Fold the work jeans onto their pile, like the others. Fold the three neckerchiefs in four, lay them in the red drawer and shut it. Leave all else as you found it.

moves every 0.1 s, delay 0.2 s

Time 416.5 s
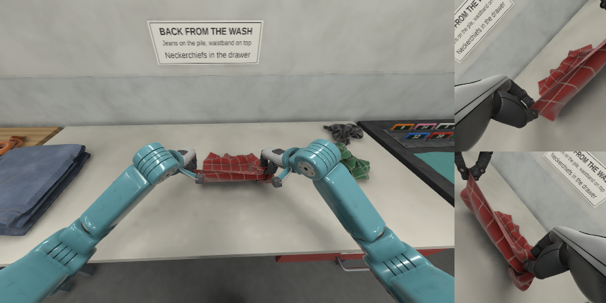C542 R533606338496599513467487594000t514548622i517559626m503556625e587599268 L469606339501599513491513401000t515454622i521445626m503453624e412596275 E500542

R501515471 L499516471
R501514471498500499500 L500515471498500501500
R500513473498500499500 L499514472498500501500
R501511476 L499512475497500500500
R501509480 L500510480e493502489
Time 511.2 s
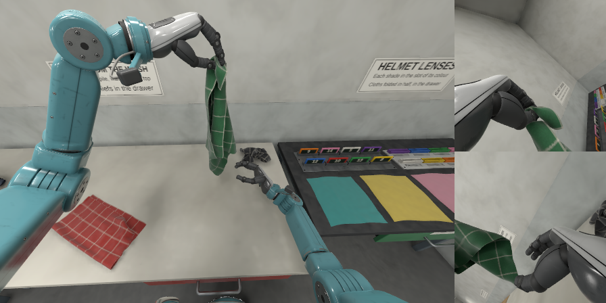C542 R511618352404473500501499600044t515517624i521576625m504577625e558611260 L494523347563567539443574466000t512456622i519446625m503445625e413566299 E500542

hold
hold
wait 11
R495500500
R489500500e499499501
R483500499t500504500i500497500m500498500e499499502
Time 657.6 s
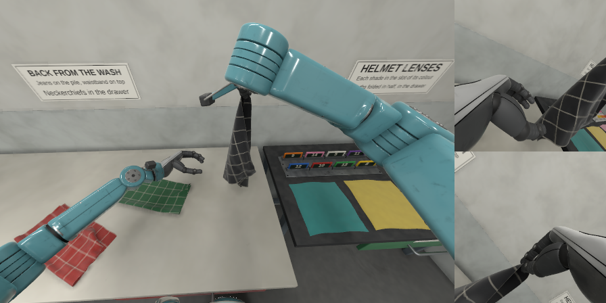C542 R511543357519584551489450586000t514542625i522551626m503546624e572542305 L473610353594534499499501400044t515483624i521424625m504424625e393592266 E500542

hold
hold
hold
hold
hold
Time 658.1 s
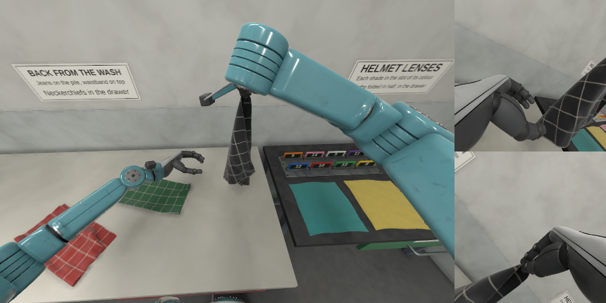C542 R511543357519584551489450586000t514542625i522551626m503546624e572542305 L473610353594534499499501400044t515483624i521424625m504424625e393592266 E500542

hold
hold
hold
hold
hold
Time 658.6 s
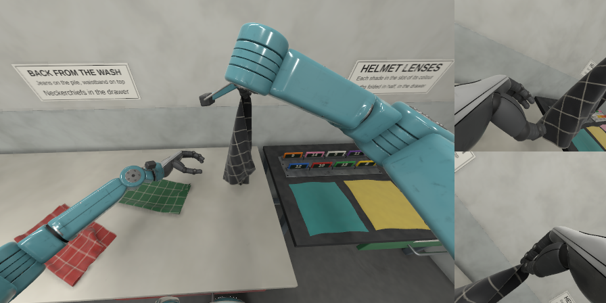C542 R511543357519584551489450586000t514542625i522551626m503546624e572542305 L473610353594534499499501400044t515483624i521424625m504424625e393592266 E500542

hold
hold
hold
hold
hold
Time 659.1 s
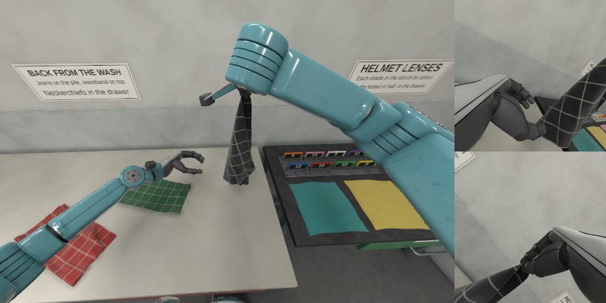C542 R511543357519584551489450586000t514542625i522551626m503546624e572542305 L473610353594534499499501400044t515483624i521424625m504424625e393592266 E500542

hold
hold
hold
hold
R498495497501500500500 L497504498500500498500
R495490493502499500500 L493507496500500496500
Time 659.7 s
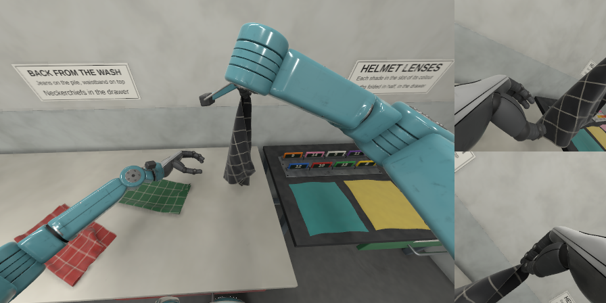C542 R511543357519584551489450586000t514542625i522551626m502546624e572542305 L473610353594534499499501400044t515483624i521424625m504424625e393592266 E500542

R493484490503499501500 L491511494500500495500
R492481488504499502500 L491512493500500493500
R491481487504499502500i497478489 L492514493500499492500
R492482488504499501500e495481499 L494514494500499492500
R492482488504499501500e498476498 L495514495500500493500e513513491
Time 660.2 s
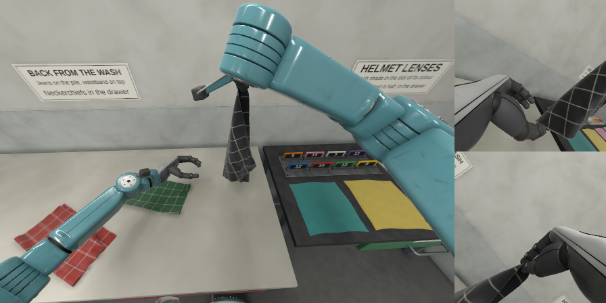C542 R508535352517581556489445583000t514542625i522551626m502546624e570538305 L469615351597524500499500400044t515483624i521424625m504424625e397599260 E500542

R492482488504500502500e499475498 L496513495500500493500
R492484489503499502500e498478497 L498514495500500493500
R492482490503499501500e499476496 L498513497500500492500
R493484489503499501500e499476495 L499513497500500492500
R494484489504499502500e500476494 L500512498500499492500
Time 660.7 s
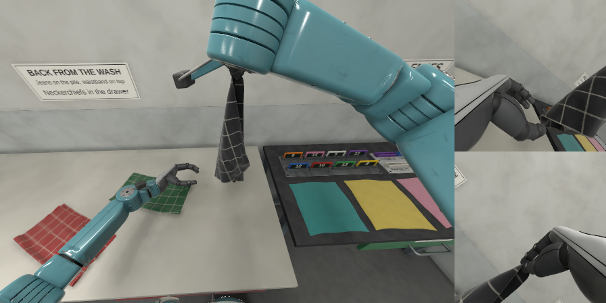C542 R504526347514578561489440579000t514542625i521550626m502546624e569528304 L468621348599513500500501400044t515483624i521424625m504424625e403604256 E500542

R494485490504499502500e500477493 L501514498500499492500
R494485491503499502500e499476492 L503513499500499491500
R493486491503499501500e499478492 L509513499500500490500
R494486491503499501500e499478491 L515512499500500490500
R495488492503499501500e499482492 L519512499500500490500
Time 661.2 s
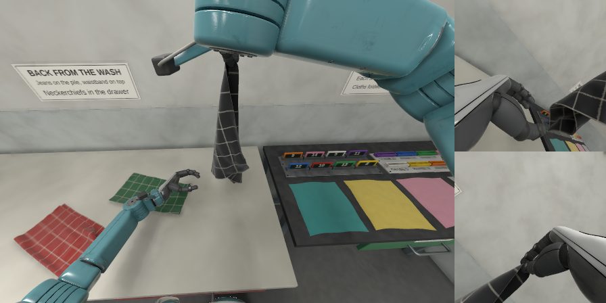C542 R500518342511574566490435575000t514542625i521550626m502546624e569516301 L468628347600497501501500400044t515483624i521424625m504424625e413609255 E500542

R496489493503499502500e499486494 L520510499500499491500
R496492495e499489495 L518508499500499493500
R497494496502500501500e500490495 L514506499500500495500
Re500494497 L507504499
L502501500499500499500
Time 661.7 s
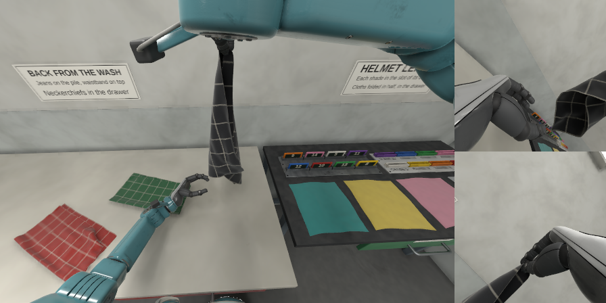C542 R498513339509571570490431572000t514542625i521550626m502546624e568507297 L477632347598481502502500400044t515483624i521424625m504424625e425611259 E500542

hold
L500500500500500500500
hold
L500500500
hold
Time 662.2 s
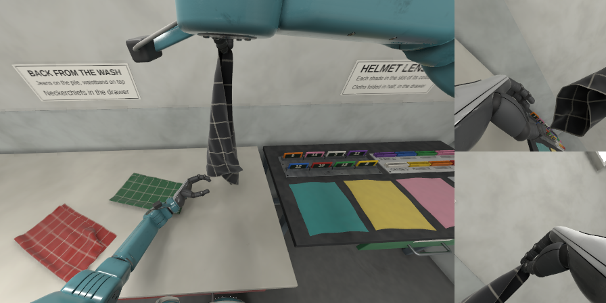C542 R497512338509571570491430571000t514542625i521550626m502546624e568506297 L478633347598479501501500400044t515483624i521424625m504424625e428611260 E500542

hold
hold
hold
hold
hold
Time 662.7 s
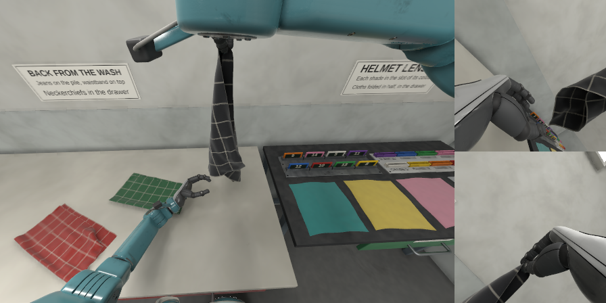C542 R497512338509571570491430571000t514542625i521550626m502546624e568506297 L478633347598479501501500400044t515483624i521424625m504424625e428611260 E500542

hold
hold
hold
hold
hold
